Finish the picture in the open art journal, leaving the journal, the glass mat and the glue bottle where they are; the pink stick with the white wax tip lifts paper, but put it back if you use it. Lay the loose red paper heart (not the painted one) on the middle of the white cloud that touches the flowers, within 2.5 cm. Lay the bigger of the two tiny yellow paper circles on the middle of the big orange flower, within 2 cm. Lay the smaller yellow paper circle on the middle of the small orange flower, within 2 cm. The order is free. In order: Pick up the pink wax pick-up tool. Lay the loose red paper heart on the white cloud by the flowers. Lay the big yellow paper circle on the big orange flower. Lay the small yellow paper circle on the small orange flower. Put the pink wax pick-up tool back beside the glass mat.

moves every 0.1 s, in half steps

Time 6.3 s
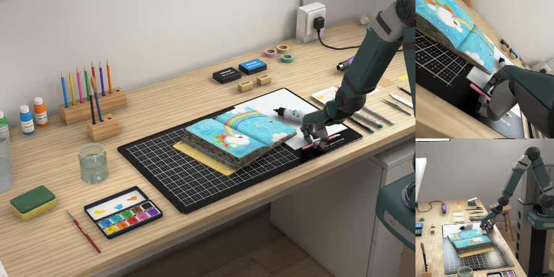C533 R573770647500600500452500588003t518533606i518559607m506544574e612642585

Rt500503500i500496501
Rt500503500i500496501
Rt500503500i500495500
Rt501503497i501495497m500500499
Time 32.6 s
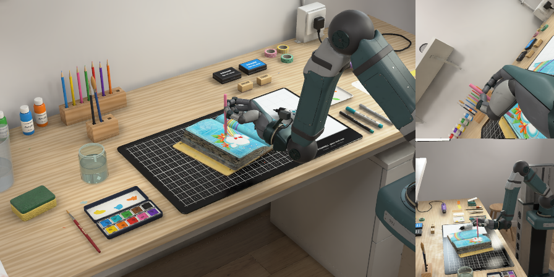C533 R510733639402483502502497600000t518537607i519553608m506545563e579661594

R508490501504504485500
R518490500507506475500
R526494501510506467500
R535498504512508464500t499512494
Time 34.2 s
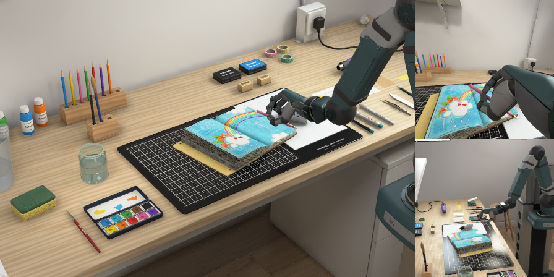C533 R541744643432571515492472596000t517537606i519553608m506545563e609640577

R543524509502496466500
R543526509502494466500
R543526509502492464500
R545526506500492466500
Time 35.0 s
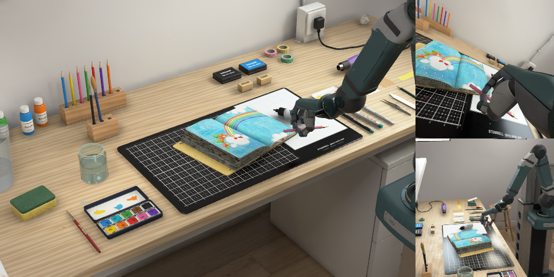C533 R562757646472596508469483593000t517537606i519553608m506545563e614638576

R547534506494488468500
R543536505494486468500
R539536503494484470500
R531532502495484474500
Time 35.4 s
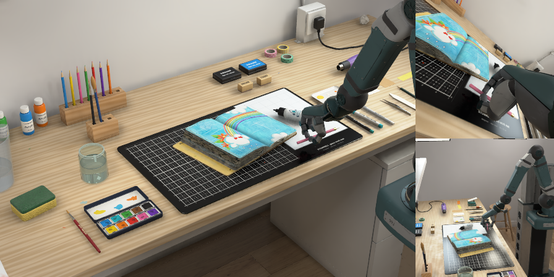C533 R571765646493600502456495590000t517537606i519553608m506545563e614639579

R524530501494488481500
R514524500497492488500
R508516501
R504508501
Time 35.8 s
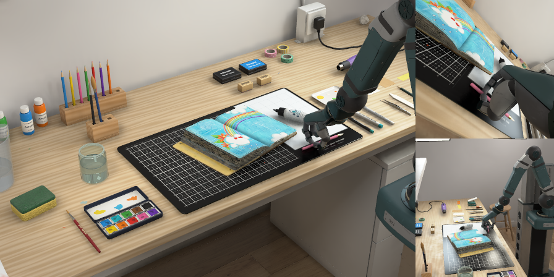C533 R574769646500600500451500587000t517537606i519553608m506545563e612641583

R502504500500502500500
hold
hold
R500500502500500500500t501509496i503488490
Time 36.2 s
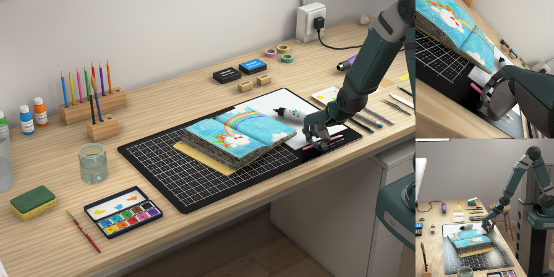C533 R574770646500600500452500588000t517537606i519553608m506545563e612641584

Rt500503499i501495497
Rt500499500i500501500
Rt500497501i500503500
Rt500495501i499505500
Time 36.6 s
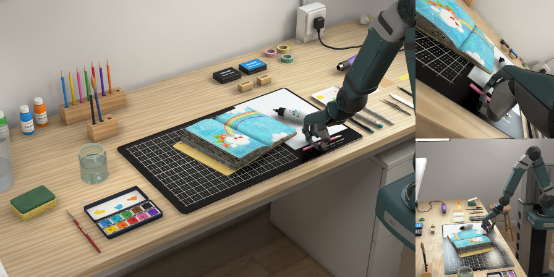C533 R574770646500600500452500588000t517535607i519555608m506545563e612641584

Rt500493500i499509500m500499505
Rt500497500m500498507
Rm500498508
R500498500t500499500i499503500m500500506
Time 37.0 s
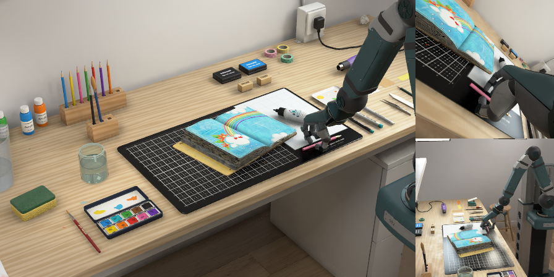C533 R574770646500600500452500588007t517531607i518563608m506542571e612641584

R500484500m500501504
R500466500t500495500i499505500
R498442502t499484503i498516503
R497424506502500502500t499483510i497523515m500500501
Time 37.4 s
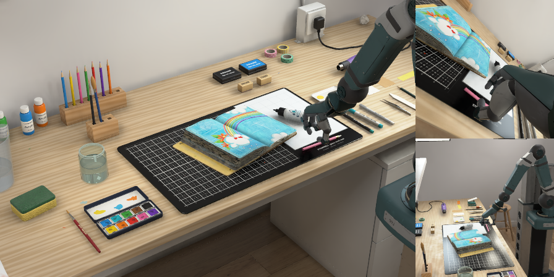C533 R573761646500600500452500588023t517520609i516574610m506544573e615639578

R493414509511500505500t499477516i498534515
R493416511519500510500t500472513i500527510
R495434509526500515500t501477506
R497456504528500517500t500487501
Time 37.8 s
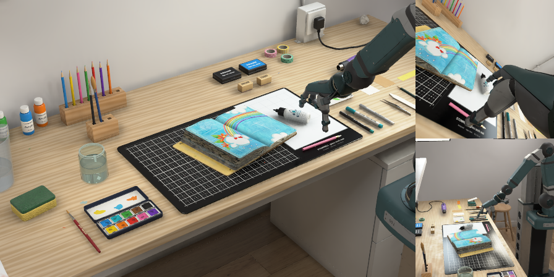C533 R572745649492598515453483586068t517491624i515605624m506543574e623636565

R498478502520500512500t499495499
hold
hold
hold
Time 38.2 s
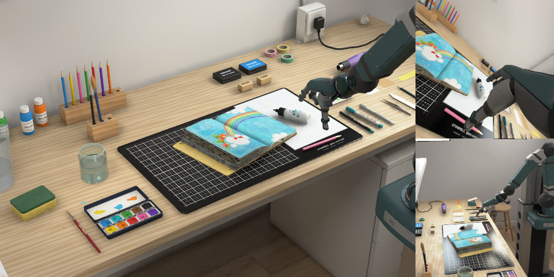C533 R572743649488597521453476585071t515488623i515606624m506543574e624635562

hold
hold
hold
hold
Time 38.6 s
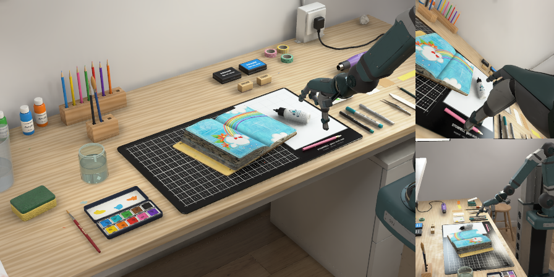C533 R572743649488597521453476585071t515488623i515606624m506543574e624635562

hold
hold
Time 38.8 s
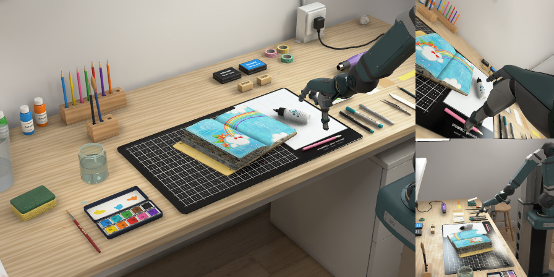C533 R572743649488597521453476585071t515488623i515606624m506543574e624635562

hold
hold
hold
hold
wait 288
done
